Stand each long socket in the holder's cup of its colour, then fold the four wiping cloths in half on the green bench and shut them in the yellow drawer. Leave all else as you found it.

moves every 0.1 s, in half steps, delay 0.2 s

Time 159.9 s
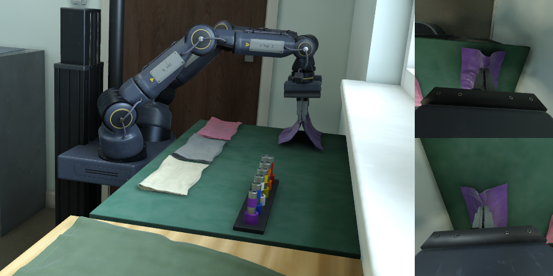C514 R580585659509600498403509522002e496525663 L589585698509600498597491478002e517525742

R484466497498500494500 L484468497500500494500
R484466497498500494500 L484468499498500494500
R486472499500500494500 L488470499
R488474499500500496500 L488474497498500496500
R490480497498500498500 L490480497
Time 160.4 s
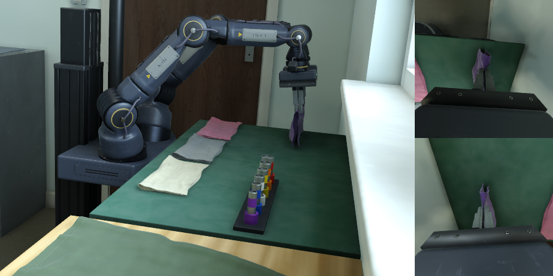C514 R577577658514599497404514522002e489519662 L586577697514599497597486478002e513520744

R494486500498500498500 L492486499
R496492500 L496494502500500498500
L498498500
L498498500
hold
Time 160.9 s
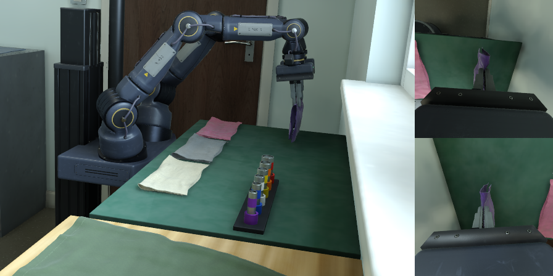C514 R576573658516599496404516522002e488517662 L584573697516599497596484478002e511519745

hold
hold
hold
hold
hold
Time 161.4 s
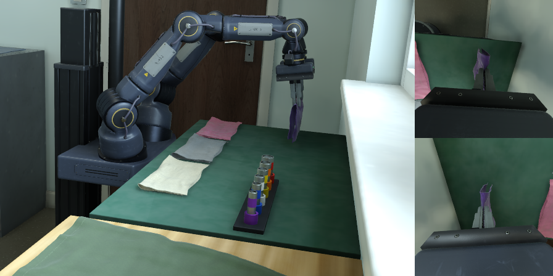C514 R576573658516599496404516522002e488517662 L584573697516599497596484478002e511519745

hold
hold
hold
R496500496 L498498496
R495500492500500498500 L497498492
